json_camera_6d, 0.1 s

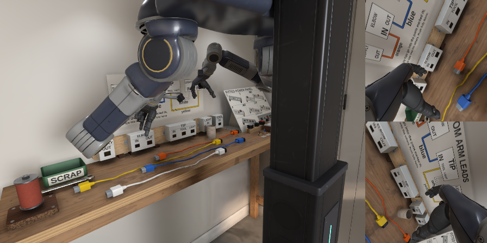R 108 -132 1041, 34 77 55, -79 -9 61, 96, tips 15 -10 123, 24 102 125, 6 104 125, -10 40 67, -22 39 60. L -157 37 851, -27 96 10, 30 19 -93, 96, tips 15 10 123, 24 -102 125, 6 -104 125, -10 -40 66, -22 -39 60. Base. Camera 1250, -6 -98 -21
{"right": {"position": [0.108, -0.132, 1.041], "rotation": [-0.515, 0.636, -0.574, -0.787, -0.086, 0.610], "gripper": 0.096, "thumb": [0.015, -0.010, 0.123], "index": [0.024, 0.102, 0.125], "middle": [0.006, 0.104, 0.125], "ring": [-0.010, 0.040, 0.067], "little": [-0.022, 0.039, 0.060]}, "left": {"position": [-0.157, 0.037, 0.851], "rotation": [0.914, 0.223, 0.340, 0.302, 0.187, -0.935], "gripper": 0.096, "thumb": [0.015, 0.010, 0.123], "index": [0.024, -0.102, 0.125], "middle": [0.006, -0.104, 0.125], "ring": [-0.010, -0.040, 0.066], "little": [-0.022, -0.039, 0.060]}, "base": [0.000, 0.000, 0.000]}

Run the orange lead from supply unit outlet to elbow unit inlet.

{"right": {"position": [0.126, -0.125, 1.058], "rotation": [-0.527, 0.635, -0.565, -0.776, -0.089, 0.624], "gripper": 0.074, "thumb": [0.015, 0.005, 0.124], "index": [0.024, 0.088, 0.125], "middle": [0.006, 0.092, 0.125], "ring": [-0.010, 0.040, 0.067], "little": [-0.021, 0.039, 0.060]}, "left": {"position": [-0.152, 0.037, 0.859], "rotation": [0.903, 0.231, 0.363, 0.327, 0.182, -0.927], "gripper": 0.074, "thumb": [0.015, -0.005, 0.124], "index": [0.024, -0.088, 0.125], "middle": [0.006, -0.092, 0.125], "ring": [-0.010, -0.040, 0.067], "little": [-0.021, -0.039, 0.060]}, "base": [0.000, 0.000, 0.000]}
